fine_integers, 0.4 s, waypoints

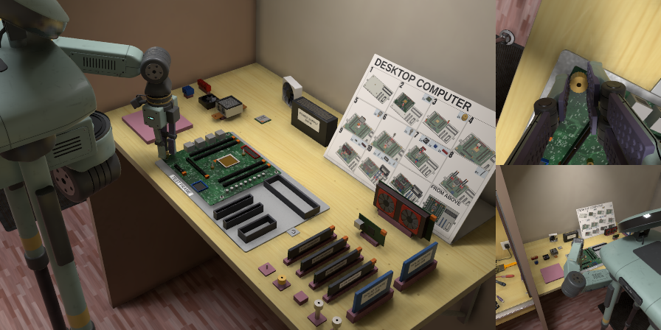R 488 147 894, 0 -1 -100, 89 45 0, 17. Base. Camera -71 -976 1761, 48 65 -60, 80 -59 0
48751,14703,89374,16397,26746,-71,1657,0,0,0

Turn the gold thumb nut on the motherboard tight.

48811,14768,89404,16783,26412,-96,1113,-62,24,1
